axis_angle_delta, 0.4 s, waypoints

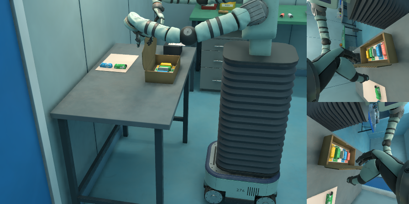R 587 -158 234, 35 36 -87, -71 70 0, 50, tips 12 8 105, 18 71 105, 3 71 105. L 588 149 234, 35 -36 -87, 72 69 0, 50, tips 13 -8 105, 18 -71 105, 3 -70 105. Base. Camera 120 1932 876, 20 -86 -47, -98 -22 -2

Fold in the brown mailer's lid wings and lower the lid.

right position: 0.3 1.1 -5.2; rotation: 0.01 0.01 -1.00 6.8; gripper: 5.0; thumb: 0.0 0.0 0.0; index: 0.0 0.0 0.0; middle: 0.0 0.0 0.0
left position: 0.3 -0.9 -5.2; rotation: -0.01 0.04 1.00 7.2; gripper: 5.0; thumb: 0.0 0.0 0.0; index: 0.0 0.0 0.0; middle: 0.0 0.0 0.0
base: 0.0 0.0 0.0
